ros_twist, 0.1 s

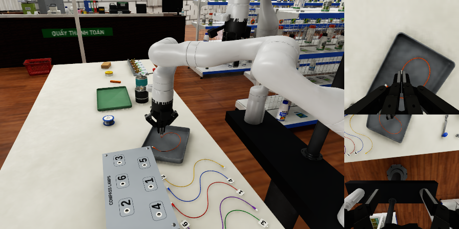R 363 -100 304, 0 0 -100, 0 -100 0, 85. L 629 -57 59, 2 -15 -99, -99 -11 0, 1. Camera 737 670 528, -18 -86 -48, -98 19 2

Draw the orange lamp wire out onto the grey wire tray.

right_twist: {linear: {x: 0.000, y: 0.000, z: 0.000}, angular: {x: 0.00, y: 0.00, z: 0.00}}
right_gripper: {position: 0.085}
left_twist: {linear: {x: 0.000, y: 0.000, z: 0.000}, angular: {x: 0.00, y: 0.00, z: 0.00}}
left_gripper: {position: 0.041}
